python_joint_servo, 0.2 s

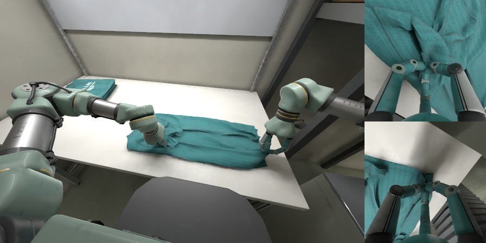R joints 95 50 -95 101 -117 119 21, 444 -279 67, -24 0 -97, -96 17 24, 1, tips 0 -9 143, 8 4 143, -7 3 142. L joints 94 46 -103 136 -145 98 65, 429 185 31, 34 0 -94, 94 3 34, 2, tips 0 11 144, 7 -4 142, -7 -4 142. Torso joints 262. Base. Camera 106 15 501, 70 14 -70, 19 -98 0
right.servo_j([1.661, 0.867, -1.665, 1.760, -2.038, 2.080, 0.366])
right.gripper.move(0.001)
right.move_thumb(0.000, -0.009, 0.143)
right.move_index(0.008, 0.004, 0.143)
right.move_middle(-0.007, 0.003, 0.142)
left.servo_j([1.643, 0.805, -1.790, 2.370, -2.531, 1.712, 1.126])
left.gripper.move(0.002)
left.move_thumb(0.000, 0.011, 0.144)
left.move_index(0.007, -0.004, 0.142)
left.move_middle(-0.007, -0.004, 0.142)
torso.move(0.262)
base.move(0.000, 0.000, 0.000)

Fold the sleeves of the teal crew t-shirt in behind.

right.gripper.move(0.025)
right.move_thumb(0.000, 0.013, 0.128)
right.move_index(-0.021, -0.012, 0.118)
right.move_middle(0.021, -0.011, 0.118)
left.servo_j([1.665, 0.810, -1.760, 2.333, -2.434, 1.707, 1.075])
left.gripper.move(0.022)
left.move_thumb(0.000, -0.012, 0.128)
left.move_index(-0.020, 0.011, 0.118)
left.move_middle(0.020, 0.011, 0.118)
